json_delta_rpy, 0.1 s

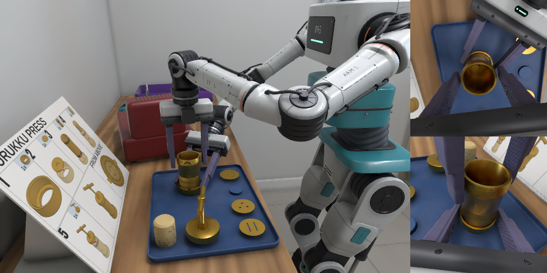R 533 202 24, 36 77 -53, 90 -43 0, 69. L 534 204 97, 1 0 -100, -98 -20 -1, 74. Base. Camera 477 911 461, 1 -92 -38, -100 0 -3

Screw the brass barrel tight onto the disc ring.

{"right": {"grip": 0.46}, "left": {"grip": 0.46}}
